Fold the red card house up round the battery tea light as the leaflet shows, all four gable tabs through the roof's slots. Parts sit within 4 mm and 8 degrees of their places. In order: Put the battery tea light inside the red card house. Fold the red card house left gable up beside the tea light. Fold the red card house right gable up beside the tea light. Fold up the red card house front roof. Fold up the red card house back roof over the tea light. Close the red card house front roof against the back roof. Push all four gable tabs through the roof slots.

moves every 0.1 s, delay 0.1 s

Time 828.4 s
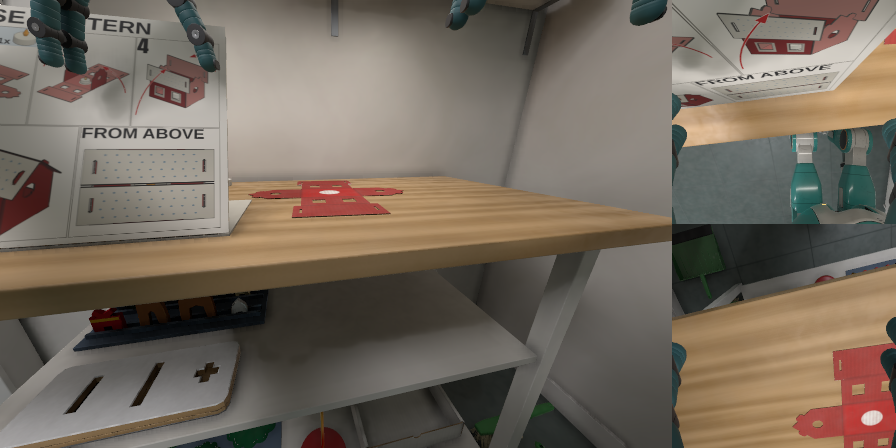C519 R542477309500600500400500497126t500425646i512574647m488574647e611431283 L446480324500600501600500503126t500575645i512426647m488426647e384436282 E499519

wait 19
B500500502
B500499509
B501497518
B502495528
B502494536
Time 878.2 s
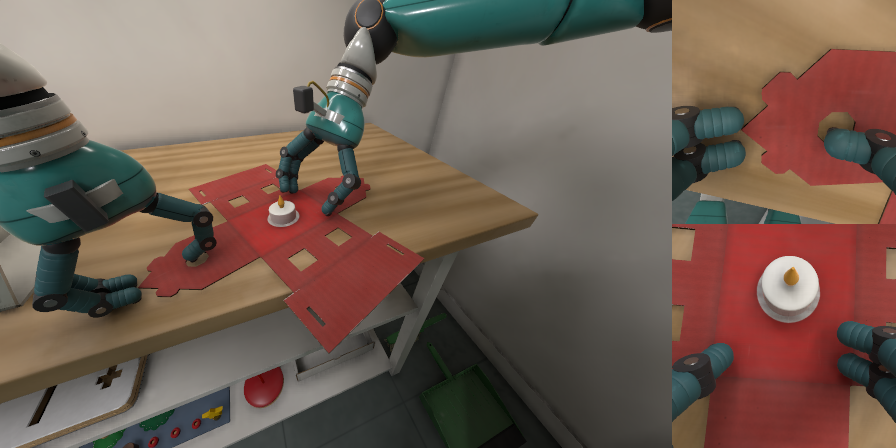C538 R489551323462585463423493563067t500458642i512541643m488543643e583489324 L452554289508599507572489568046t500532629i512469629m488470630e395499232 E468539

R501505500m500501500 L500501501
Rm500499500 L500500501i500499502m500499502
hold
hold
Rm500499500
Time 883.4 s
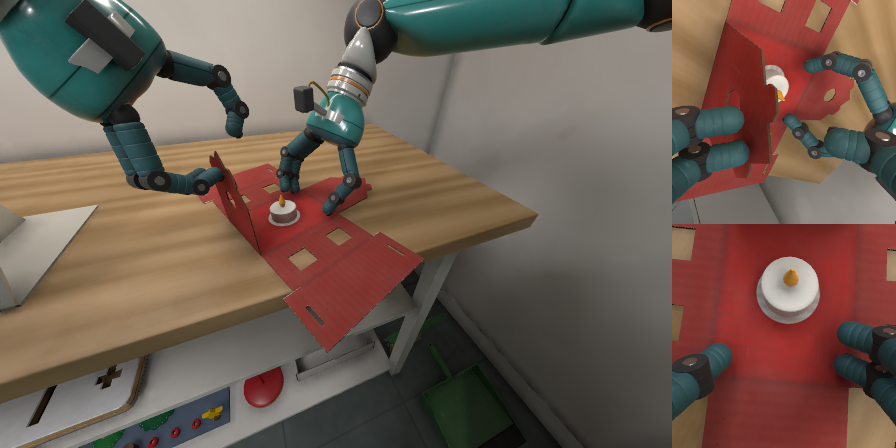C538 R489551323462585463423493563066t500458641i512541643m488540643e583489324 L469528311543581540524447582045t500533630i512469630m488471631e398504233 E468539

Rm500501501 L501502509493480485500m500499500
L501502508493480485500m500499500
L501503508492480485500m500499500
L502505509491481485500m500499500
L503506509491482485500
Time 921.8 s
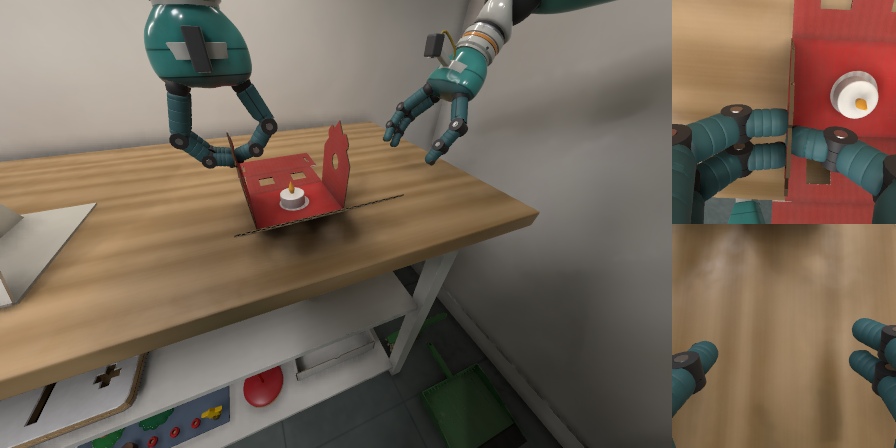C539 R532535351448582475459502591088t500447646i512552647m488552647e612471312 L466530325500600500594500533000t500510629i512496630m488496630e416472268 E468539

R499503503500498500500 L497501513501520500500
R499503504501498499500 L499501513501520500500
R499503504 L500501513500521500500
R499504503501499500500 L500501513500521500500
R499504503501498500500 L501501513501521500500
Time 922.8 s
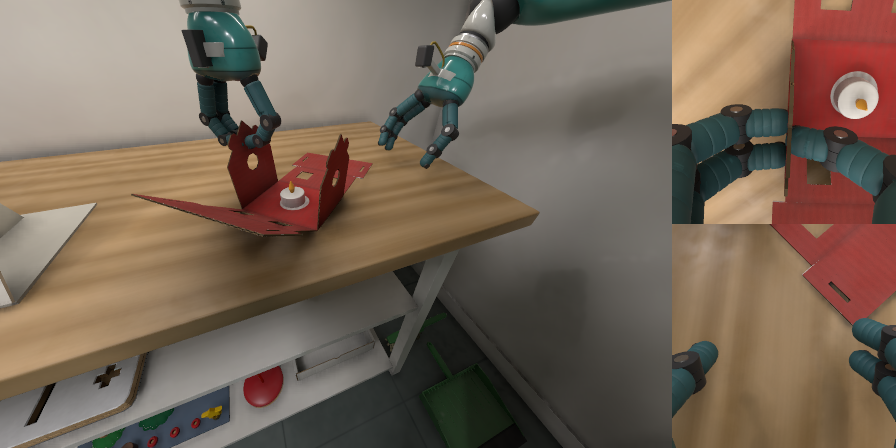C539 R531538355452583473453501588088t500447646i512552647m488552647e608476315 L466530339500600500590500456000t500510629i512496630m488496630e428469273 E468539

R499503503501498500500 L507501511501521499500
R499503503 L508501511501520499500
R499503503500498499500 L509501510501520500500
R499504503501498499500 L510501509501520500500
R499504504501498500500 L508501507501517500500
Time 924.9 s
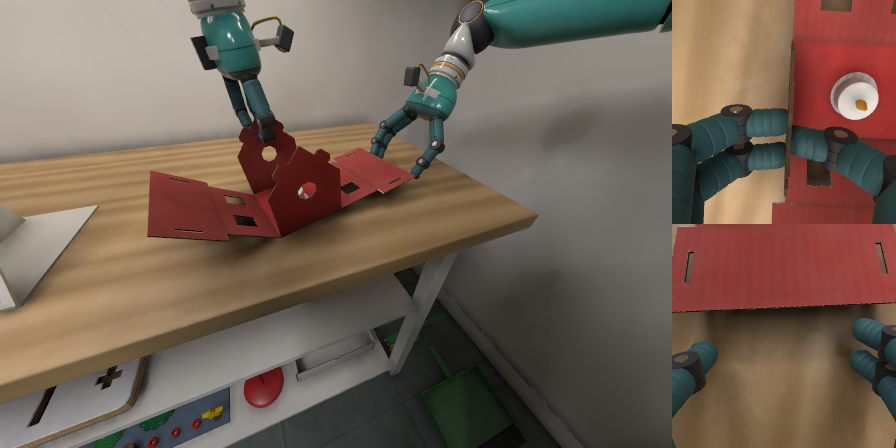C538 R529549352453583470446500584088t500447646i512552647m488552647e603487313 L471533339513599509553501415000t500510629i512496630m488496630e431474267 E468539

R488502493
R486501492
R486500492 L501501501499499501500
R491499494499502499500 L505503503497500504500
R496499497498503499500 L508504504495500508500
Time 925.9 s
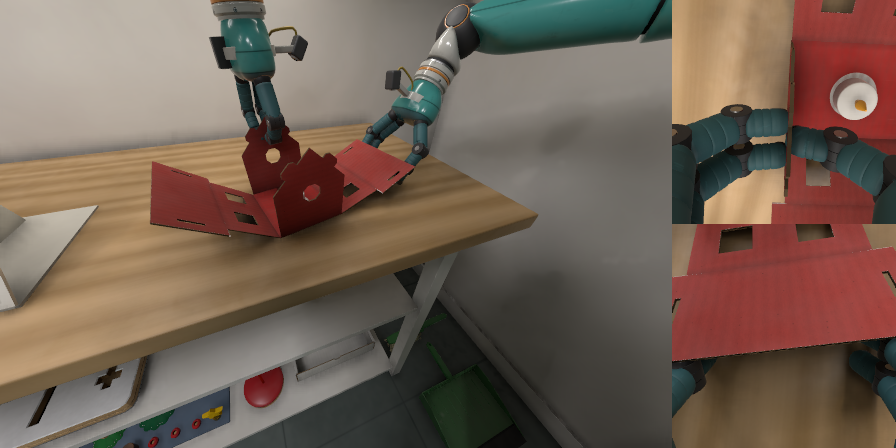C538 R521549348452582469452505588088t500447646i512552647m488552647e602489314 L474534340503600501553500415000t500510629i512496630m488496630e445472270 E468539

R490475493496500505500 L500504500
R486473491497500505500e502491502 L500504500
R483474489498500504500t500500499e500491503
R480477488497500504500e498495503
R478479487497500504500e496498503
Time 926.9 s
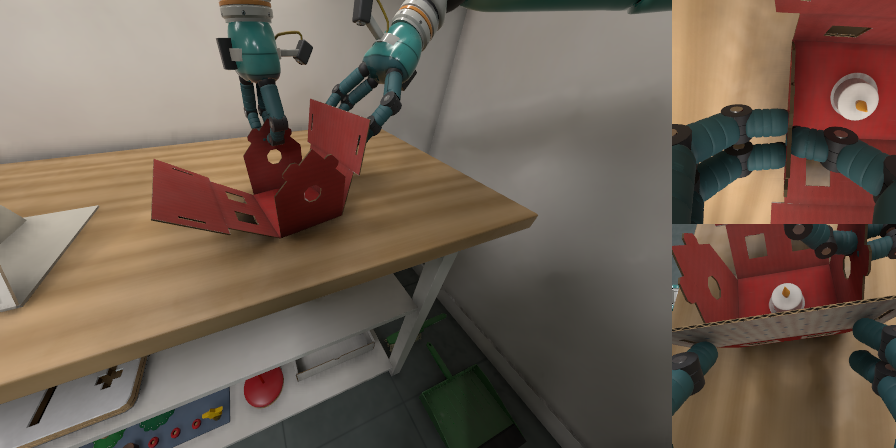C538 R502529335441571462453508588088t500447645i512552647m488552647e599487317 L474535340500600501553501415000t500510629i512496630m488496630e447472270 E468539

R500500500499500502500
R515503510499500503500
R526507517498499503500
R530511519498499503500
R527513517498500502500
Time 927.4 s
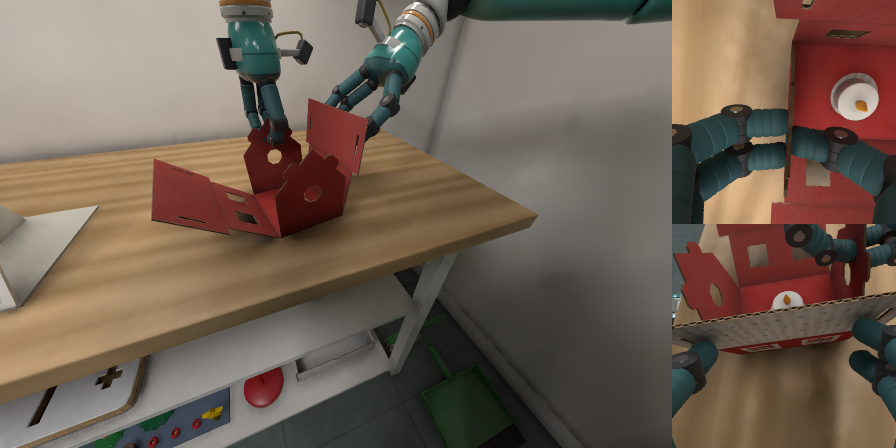C538 R504530337438567460452508588088t500447646i512552647m488552647e600488315 L474535340500600501553501415000t500510629i512496630m488496630e447472270 E468539

R522512514499500502500
R518511512
R513508509499500501500
R509505506
R504503503
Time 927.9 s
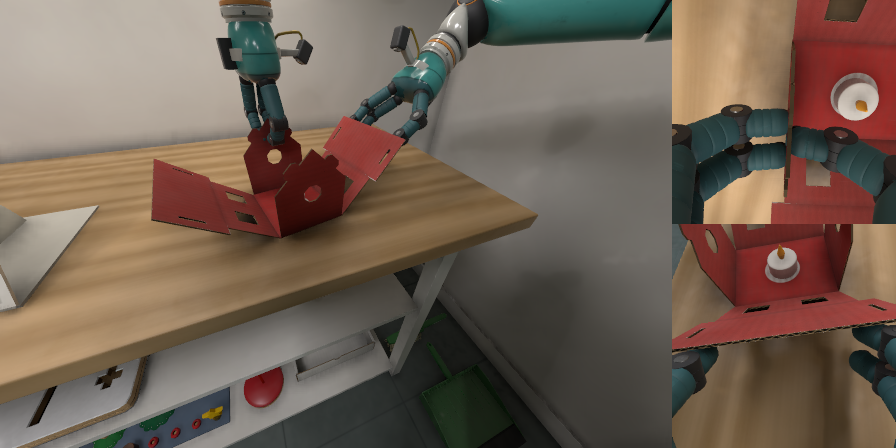C538 R516536344436564458452509587088t500447646i512552647m488552647e603491313 L474535341500600501553501415000t500510629i512496630m488496630e447472270 E468539

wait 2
L500503500t500493496i500506497m500507496
L500502500t500500501i500501500m500501500
Lt500502500i500499500m500499500
L500501500t500503500i500497500m500497500
L500497500t500504500i500496500m500496500
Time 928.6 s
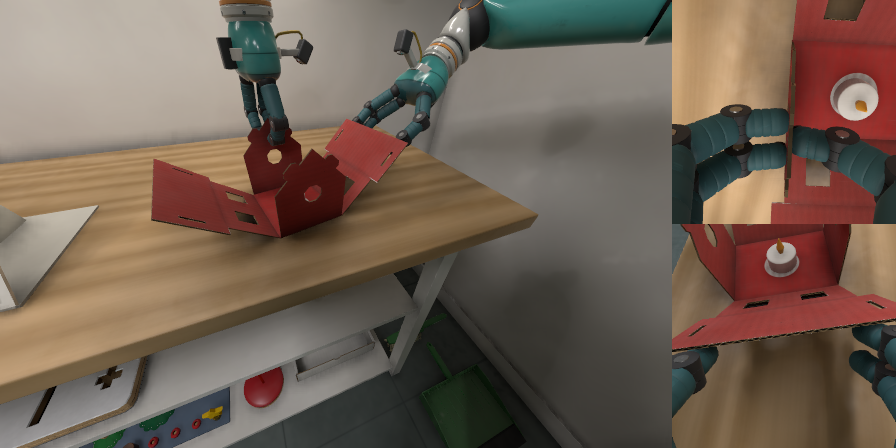C538 R517536345436564458452509587088t500447646i512552647m488552647e603491313 L474535340500600501553501415000t500511630i512495631m488496630e447471270 E468539

L500491500t500508500i500489500m500489500
L499480501t500515501i500483500m500483500
L499472500t500520502i500482500m500482500
L500471500t500514500i500482500m500482500
L500477500t500508500
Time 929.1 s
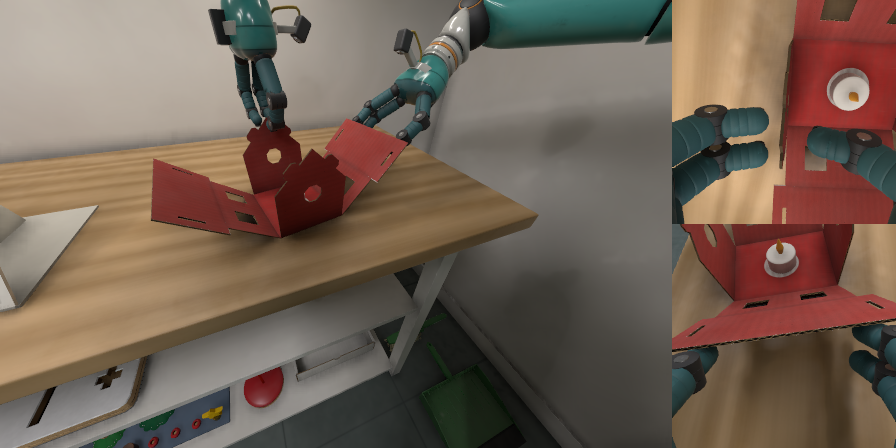C538 R517536345436564458452509587088t500447646i512552647m488552647e603491313 L474525340500600501553501415034t500529631i512478630m488478630e446466270 E468539

L500484500
L500489500
L501494500
Lt500499499
hold
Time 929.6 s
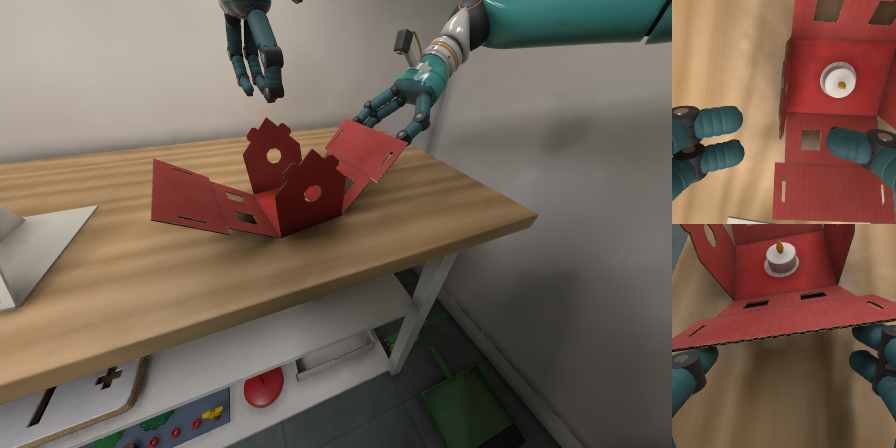C538 R517536345436564458452509587088t500447646i512552647m488552647e603491313 L474518340500600501553501415048t500534630i512468630m488469630e446463270 E468539

hold
Lt500501502i500498502m500498502
Lt500510510i500489510m500489510
Lt500525516i500474516m500474516
Lt500531514i500468514m500468514
Lt500531506i500473507m500473507
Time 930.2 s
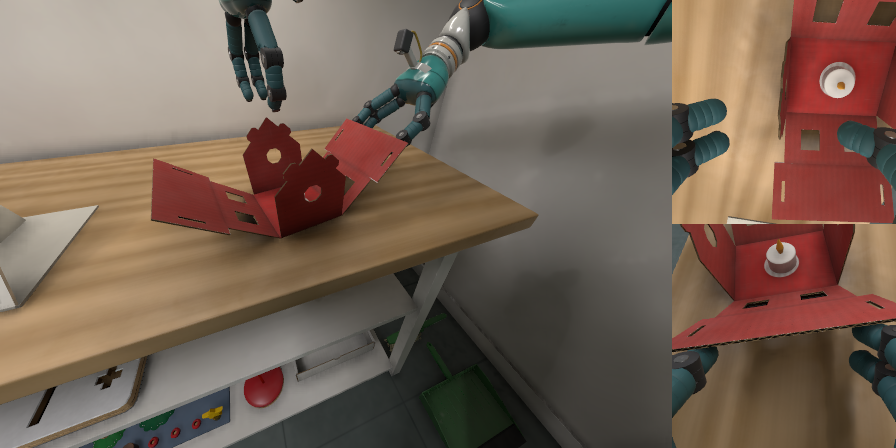C538 R517536345436564458452509587088t500447646i512552647m488552647e603491313 L474518340500600501553501415093t500555645i512445646m488445646e446463271 E468539

Lt500518502
Lt500511499i500491499m500491499
hold
hold
L496499496498494498500t500491500i500509500m500509500
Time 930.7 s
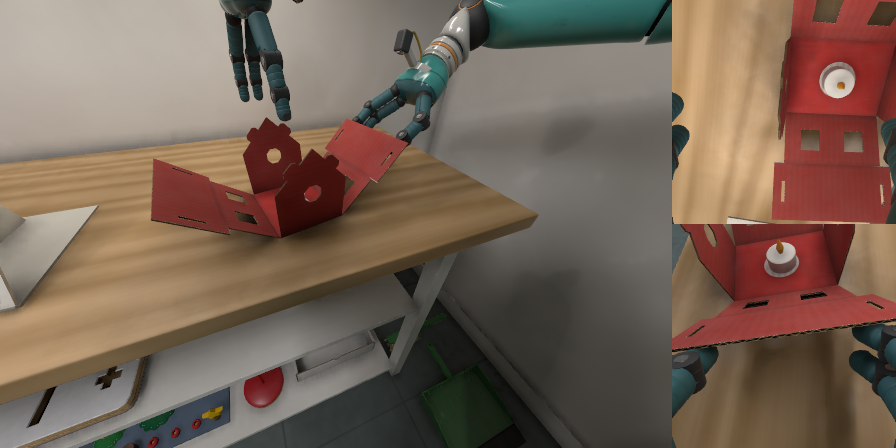C538 R517536345436564458452509587088t500447646i512552647m488552647e603491313 L474519340500600501553501415126t500575646i512427646m488427646e446463271 E468539

L492497491497488496500t500488500i500512500m500513500
L488496486495482494500t500488500i500512500m500512500
L486496482494478493500t500491500i500511500m500511500
L486496480494476492500t500493500i500512500m500512500
L486495480494475492500t500494500i500512500m500512500
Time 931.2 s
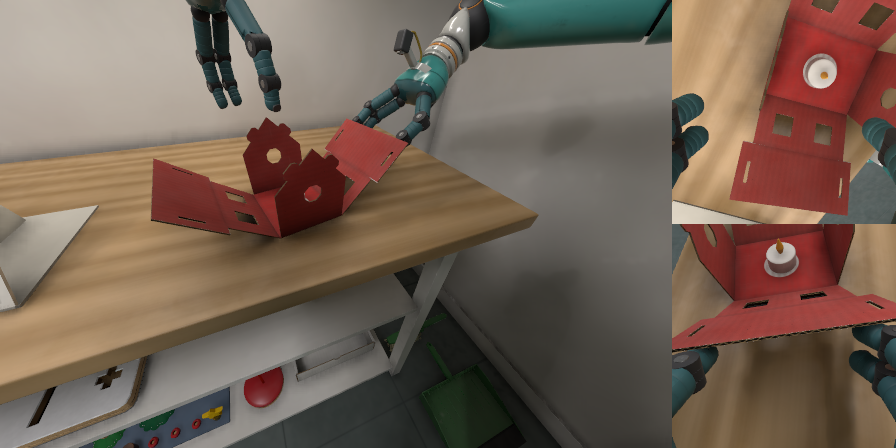C538 R517536345436564458452509587088t500447646i512552647m488552647e603491313 L469517334511599495575489435101t500560646i512442647m488443647e435464269 E468539

L486495481493476492500t500494499i500511500m500512500
L485496481493476492500t500493499i500512500m500512500
L485497480495475491500t500493500i500512500m500512500
L486498480497476491500t500492500i500512500m500512500
L486499479498476490500t500491500i500505500m500505500
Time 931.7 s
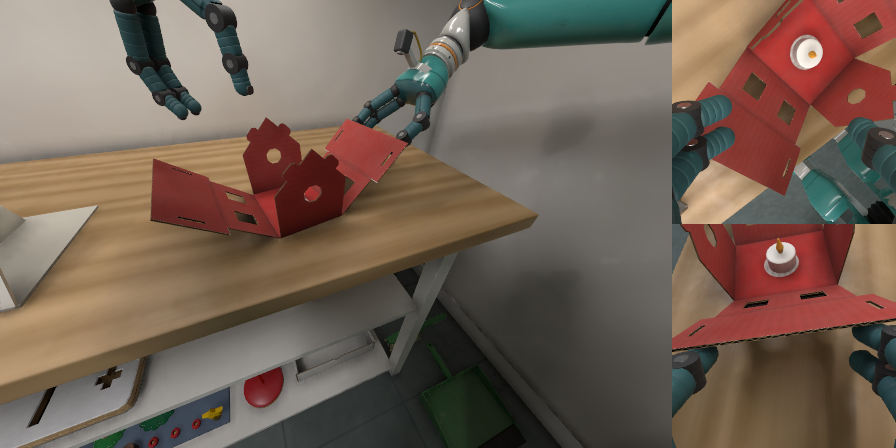C538 R517536345436564458452509587088t500447646i512552647m488552647e603491313 L462515323529596495593471477073t500551646i512460647m488461647e414469260 E468539

L486500479499476490500t500490500i500505500m500505500
L486501479500476490500t500491500m500502500
L486501480501475490500t500499500i500502500
L486501480501475490500t500493499i500508499m500507499
L487501480501476490500t500497500i500501500m500501500
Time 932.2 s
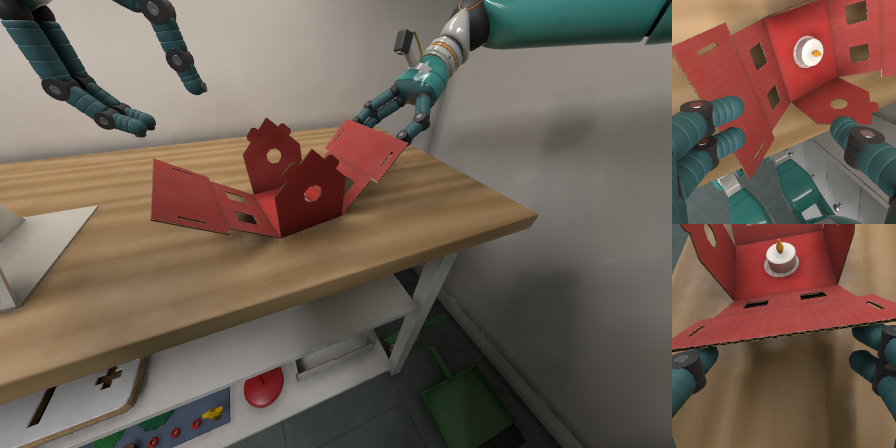C538 R517536345436564458452509587088t500447646i512552647m488552647e603491313 L454515312545588514586453519057t500540646i512466647m488466647e394477242 E468539

L488504482501479491500t500495500
L491508485501483493500t500497500
L495515491500489495500t500498500
L498522497m500499500
L500526500500499499500
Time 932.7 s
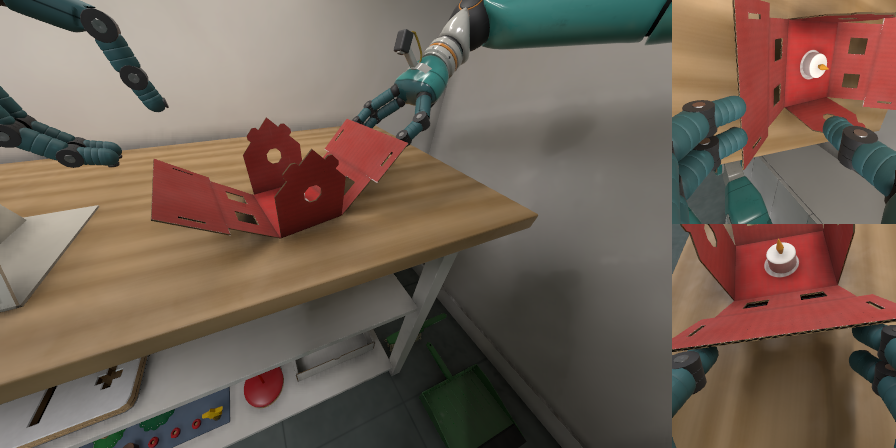C538 R517536345436564458452509587088t500447646i512552647m488552647e603491313 L450521305549582530569442543050t500534645i512467647m488468647e384485223 E468539

L501525501
L504519502
L507513504
L508507505
L508502505
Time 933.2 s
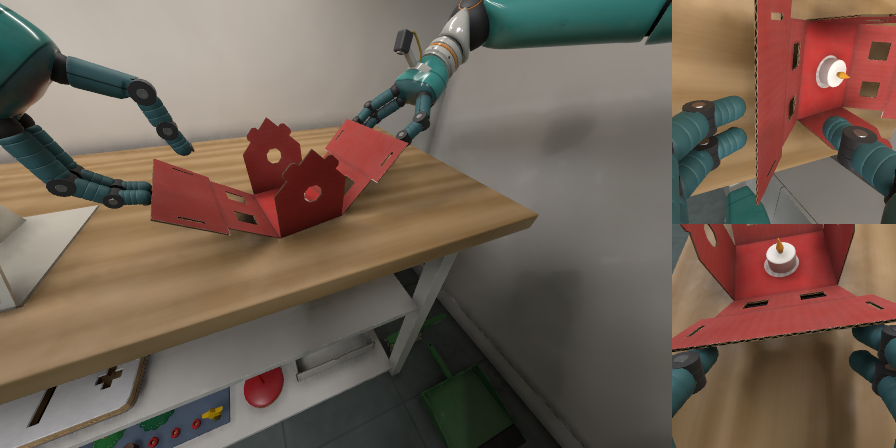C538 R517536345436564458452509587088t500447646i512552647m488552647e603491313 L452530306549581530569442543050t500534645i512467647m488467647e386490224 E468539

L506500504
L505500503
hold
hold
hold
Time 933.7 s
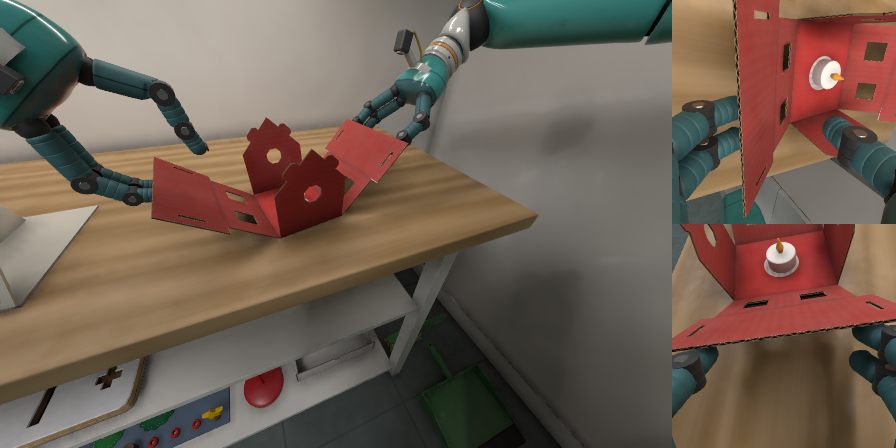C538 R517536345436564458452509587088t500447646i512552647m488552647e603491313 L454530308549582530569442543050t500534645i512467647m488467647e387490226 E468539

hold
hold
hold
L500499500
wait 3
R496496497500500501500 L505494503
R491491494499500502500 L511487506500500501500
R487487491 L517481510
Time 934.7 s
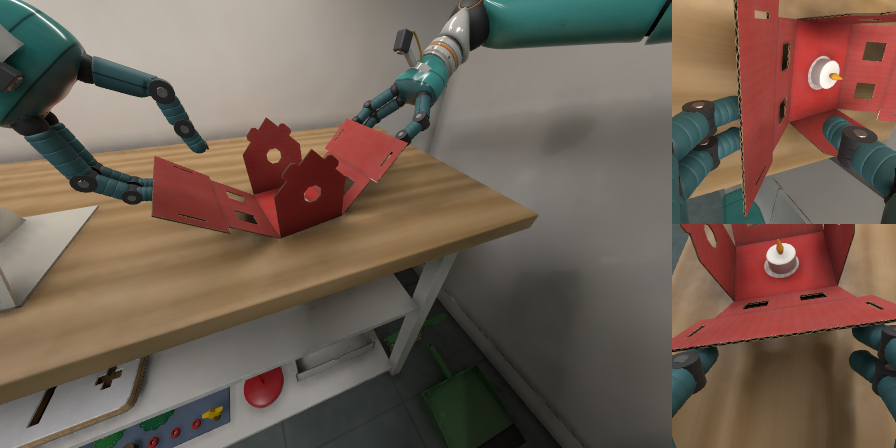C538 R516535344435564458452509587088t500447646i512552647m488552647e603491313 L455529308549582530569442543050t500534645i512467647m488467647e387490227 E468539

R483485488499500502500 L521480512
R481485487e499494503 L522483514
R479487487 L522487514
R479490487 L522490514
R479494486 L522493514
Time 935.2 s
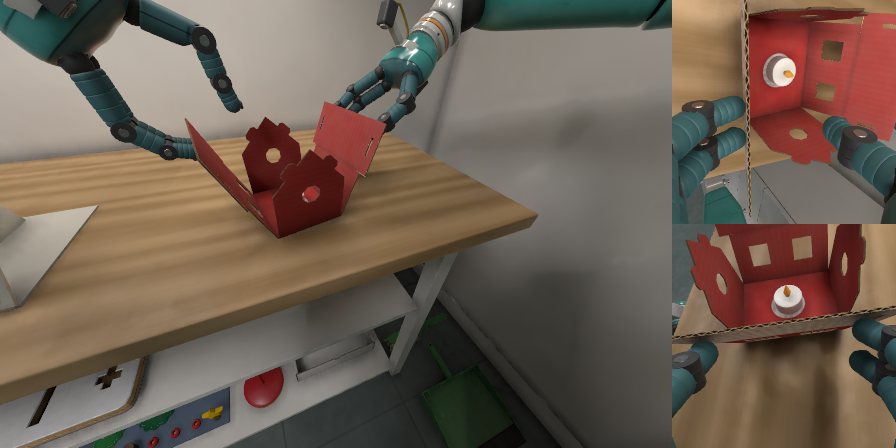C538 R507528338434562457452509587088t500447646i512552647m488552647e602489314 L466519315549582530570443543050t500534645i512467647m488467647e393485238 E468539

R480497487 L521496513
R482499489i500501500 L519498512
R486500492 L514500509
R491501494 L509501506
R494501496 L506501504
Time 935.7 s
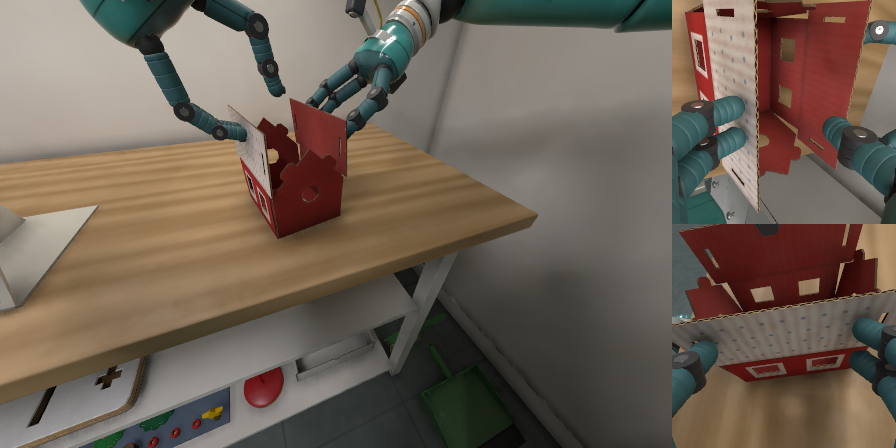C538 R497526332434562457452509587088t500447646i512552647m488552647e598490316 L476517321549582530570443543050t500534645i512467647m488467647e401484247 E468539

R496500497i500499500 L504500503
R498500499i500499500 L503500501
hold
Rt500500499
Li500502499
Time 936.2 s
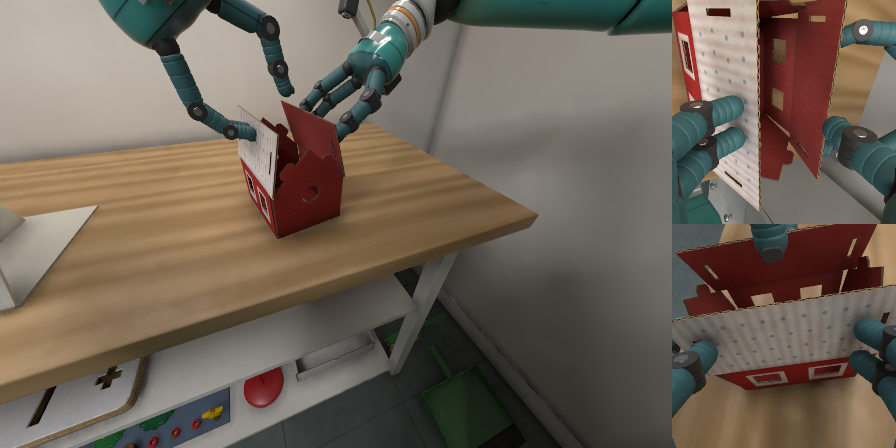C538 R495526330434561457452509587089t500447646i512553646m488552647e597491316 L478518322548582530570443543051t500534645i512466647m488466647e402484248 E468539

R499500500 L501500500499500500500m500501500
R497501498i500499500 L502501501498500502500
R494502497 L503502503498500504500
R491503496500501500500 L504503504497499506500i500502500
R490503495 L505504505495499508500
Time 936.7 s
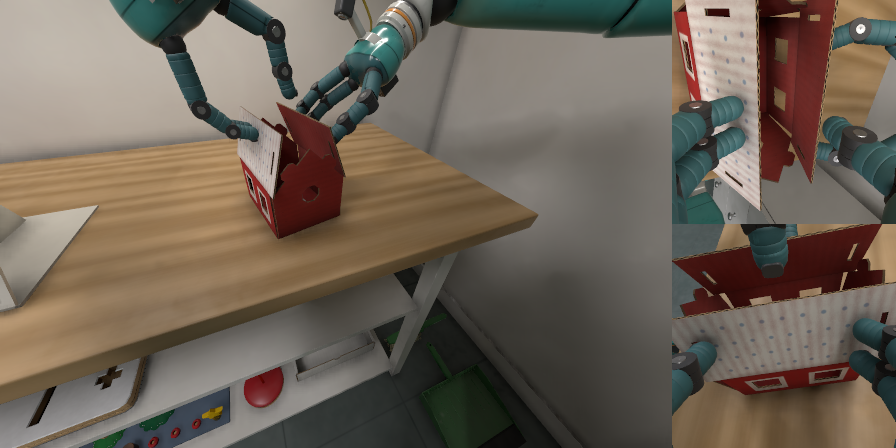C538 R493527330434561457452509587089t500446645i512552646m488552647e597492316 L479518323545585528572447545051t500534645i512466646m488466647e404483250 E468539

R493502496t500501501 L507505505493500511500i500502500m500502500
L507506504491500513500i500503500m500502500
L507507504490500514500m500503500
Ri500499501 L506507504491500515500
L506507503491501515500i500504500m500504500
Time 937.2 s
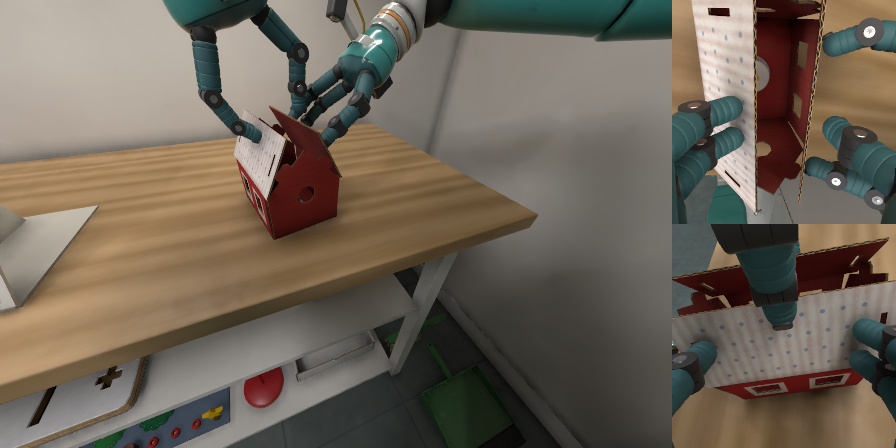C538 R492527329433562458453509588089t500446645i512552646m488552647e595492317 L481521325523596514581473552052t500534645i512465646m488465647e416474260 E468539

L505507503491501514500i500505500
Rt500502500 L504506502493500512500
R500503499 L503505501494500509500m500505500
R508507505 L502504501497500505500i500506500
R518512512499499501500 L501503501
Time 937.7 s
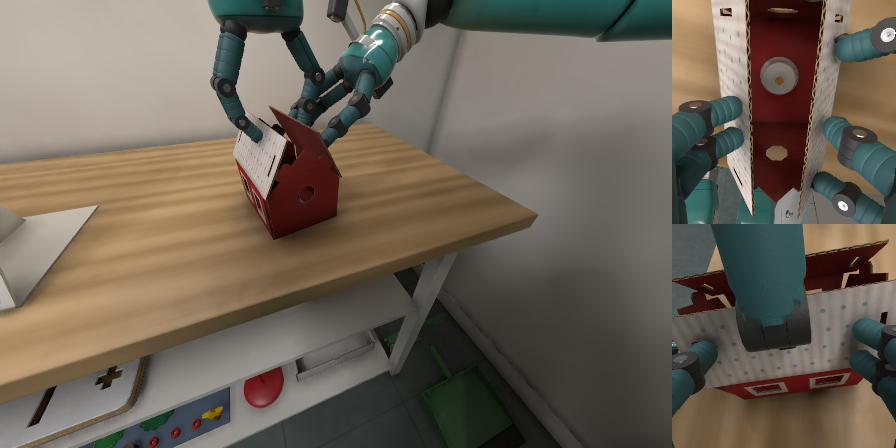C538 R492527329433561458453509588088t500447645i512552647m488552647e596493317 L482523325501600500584500554051t500534645i512466646m488466647e432467268 E468539

R522514514498499504500 L500502500500500500500
R520513513497500506500t500499500i500501500 L500501500
R513514509495500509500 L500499500
R506513505493499512500 L499498500t500498500
R503512501493499512500 L499498500i500502501
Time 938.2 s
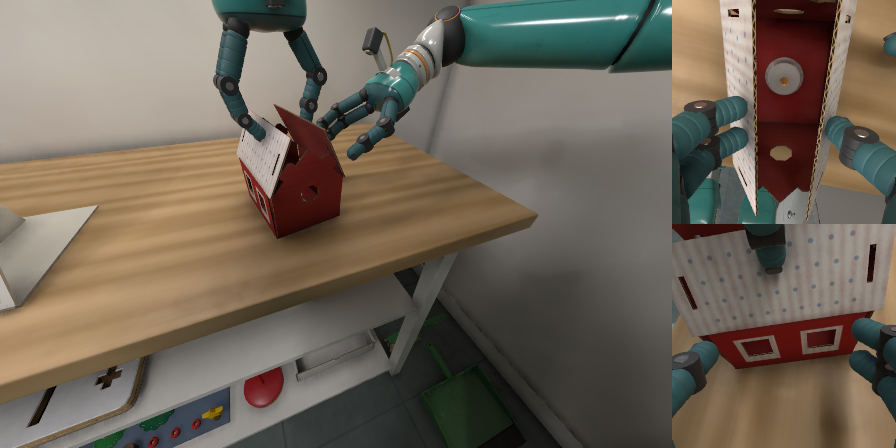C538 R501535335427550454451509587087t500447646i512552647m488552647e599498312 L482522325500600500584500554050t500536646i512469646m488468647e434467268 E468539

R501510500494500510500 L499498500t500497500
R500507500496500508500 L500498500i500501500m500501499
R500505500497500505500 L500498500t500497500
R500503500499500503500 Li500501499m500500499
R500501500500500501500 Lt500497500
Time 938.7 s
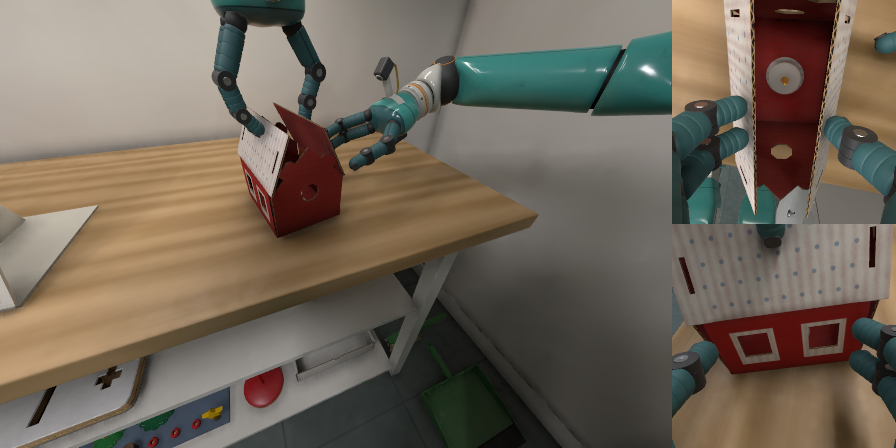C538 R501538335421535449449509586088t500447646i512552647m488552647e596507309 L482521325500600500584500554049t500535646i512468647m488469646e433466268 E468539

Lt500497499i500500499
Lt500497499m500499500
Lt500497499
Rt500496500i500504499m500504500 Li500501500m500500501
Rt500482498i500518498m500518498
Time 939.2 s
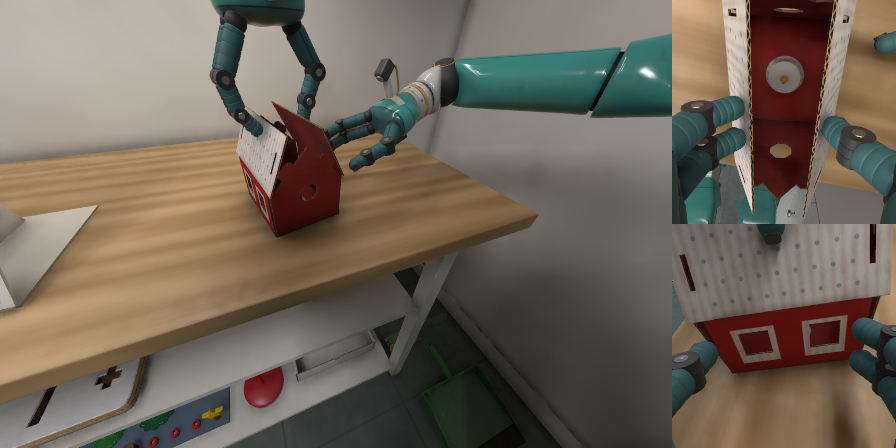C538 R501538335421534450449508586088t500447646i512552647m488552647e596507309 L482521325500600500584500554050t500533645i512467646m488467646e433466268 E468539

Rt500465491i500533492m500533492
Rt500458482i500543484m500543484
Rt500468483
Ri500521487m500521487 Lt500499500
Rt500492493 Li500502500
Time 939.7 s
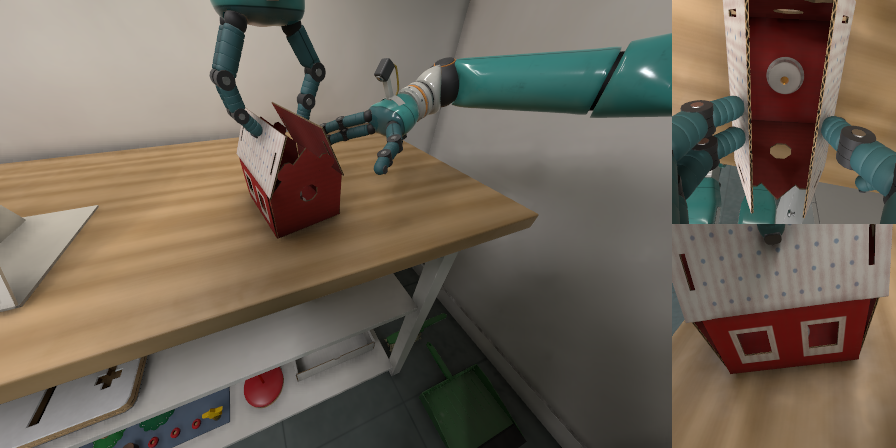C538 R501538335421534450449508586126t500405632i512596633m488596633e596507309 L482521325500600500584500554050t500533645i512467647m488466647e433466268 E468539

Rt500495495m500504497
Rt500499498i500499500m500499501
R495503497t500508507i500489507m500494504
R488507493t500510509i500494504m500488507e496503501 Lt500499500m500501499
R483510489t500505504i500494503m500495503 L499500500
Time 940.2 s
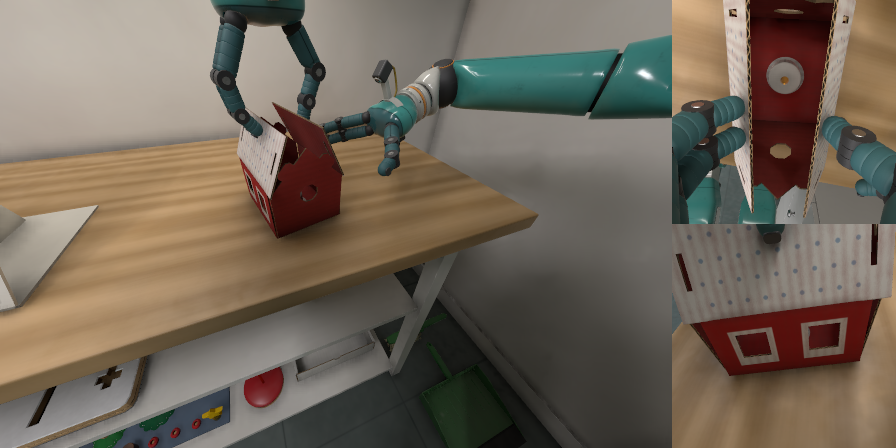C538 R500539334421534449449508586126t500402629i512596633m488598632e595508309 L482521325500600500584500554050t500534645i512467647m488467647e433466268 E468539

R482511488t500505503i500496502m500495502
R482511489t500503502i500500499m500501500 Lm500501500
R483510489t500505504i500499501m500498501
R487509491t500503503i500495504m500495504 L499500499
R491505495t500503503m500495503
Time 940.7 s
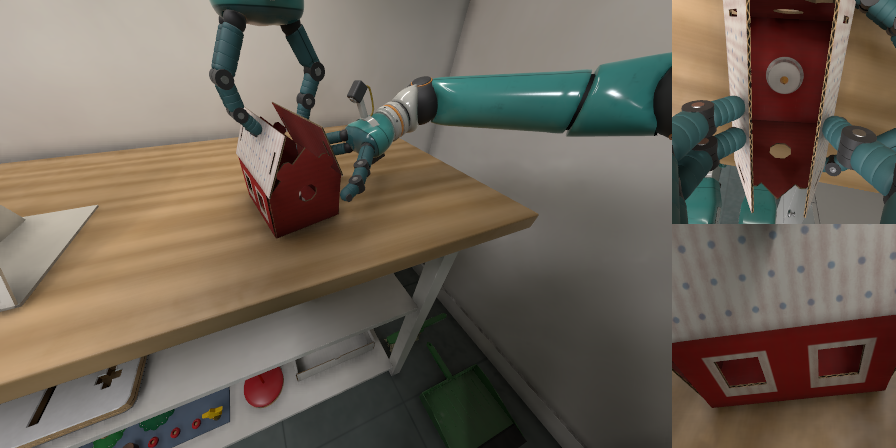C538 R490545328421534449449508586126t500410636i512592635m488592635e591512308 L482521325500600500584500554050t500534646i512467647m488467646e433466268 E468539

R496502498t500504503i500494504m500494504 Li500502499
R501501500t500505504i500494504m500494504
R503500501t500506504i500495504 L501501501
R503499502t500506504i500495504m500495504
R502498502t500506503i500499500m500495503 L501501501i500501500
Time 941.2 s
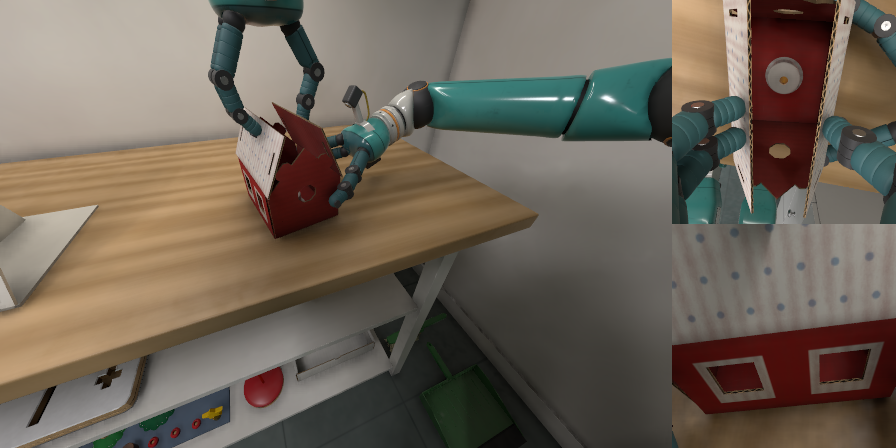C538 R489546328421534450449508586126t500417641i512584641m488584641e591513308 L482521325500600500584500554050t500534646i512467646m488467646e433466268 E468539

R502498501t500506503i500500499m500494503
R502499501t500511504m500487505
R501500502t500499499m500494502
Rt500498499i500498501m500499500
Rt500501501i500495503m500499501
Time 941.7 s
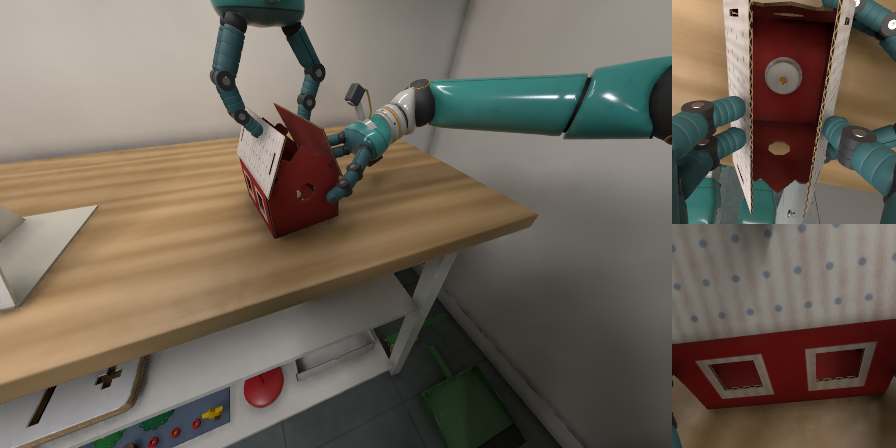C538 R490545328421534449449508586126t500422643i512584640m488577644e591512308 L482521325500600500584500554050t500534646i512467646m488467646e433466268 E468539

R501500500t500504502i500494503m500498501
Rt500505502m500497502
Rt500504502i500496502m500495502
Li500500501
Rm500494502
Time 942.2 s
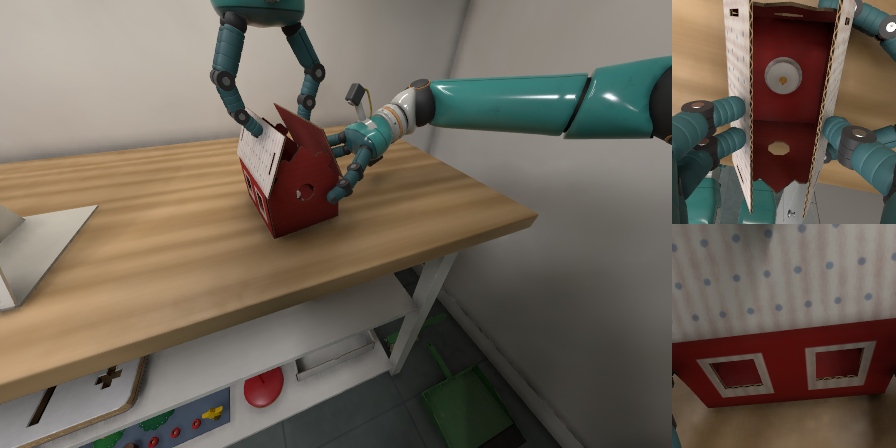C538 R490545328421534449449508586126t500423644i512578643m488577644e591512308 L482521325500600500584500554050t500534646i512467646m488467646e433466268 E468539

Rt500504502m500494503
R500499500i500498502
Rt500507503i500495503m500493504
R500500500t500508503i500493504m500490504
Ri500493503
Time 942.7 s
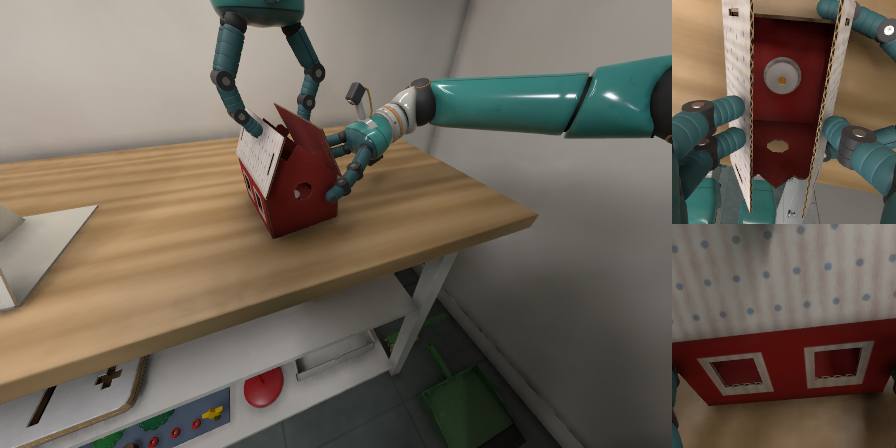C538 R490545328421534450449508586126t500426646i512575645m488575646e591512308 L482521325500600500584500554050t500534646i512467647m488467647e433466268 E468539

R500500500
Li500501499
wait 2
L500501500t500498499
L500503500i500501500
L500505499
L499506499t500499500m500501501
L499507499i500501500
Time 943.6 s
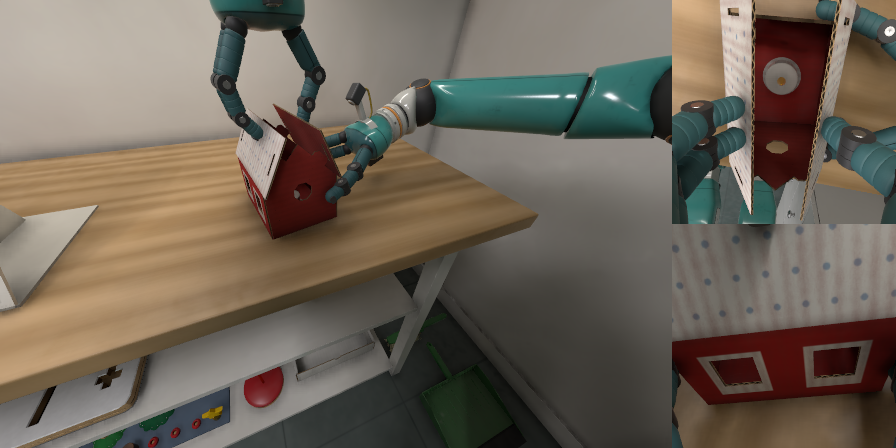C538 R490545329421534450449508586126t500426646i512574646m488574646e591512308 L482523325500600500584500554049t500533645i512467646m488467647e433467268 E468539

L499508500
L499508500m500502500
L500508500t500500501
L500508499
L500509499
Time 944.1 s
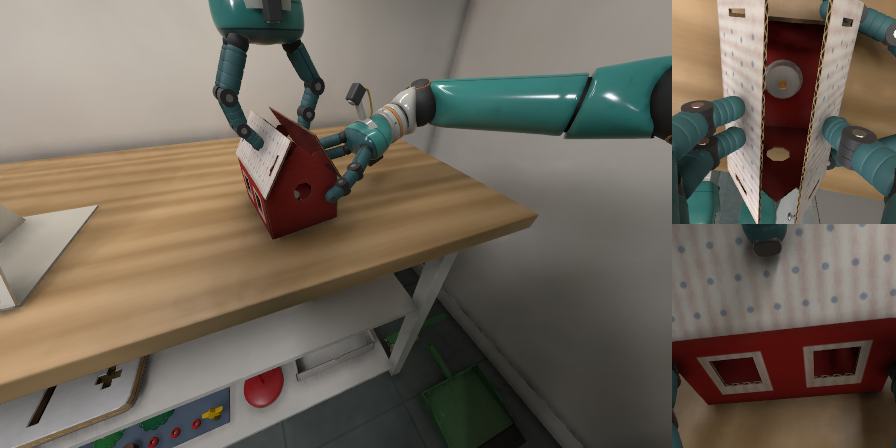C538 R490545329421534450449508586126t500426646i512574646m488574646e591512308 L482525325500600500584500554050t500534645i512467646m488467647e433468268 E468539

L499509500
L500509500t500499500
L500509499m500501500
L500509499
L500510499i500500501
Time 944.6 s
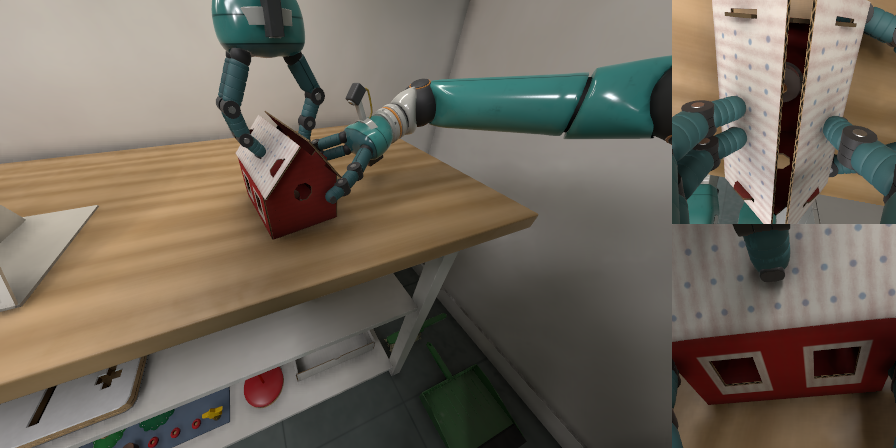C538 R490545329421534450449508586126t500426646i512574646m488574646e591512308 L481528325500600500584500554050t500535646i512468646m488467647e433470268 E468539

L500509500t500499500m500501500
Ri500494502m500493502
hold
Lt500499500
Rt500504502i500496502m500495502 Lt500505500i500496501m500497500
Rt500501501i500499501m500498501 L500504500t500514500i500487500m500488500
Rt500499500i500501500m500501500 L500502500t500516500i500485500m500486500
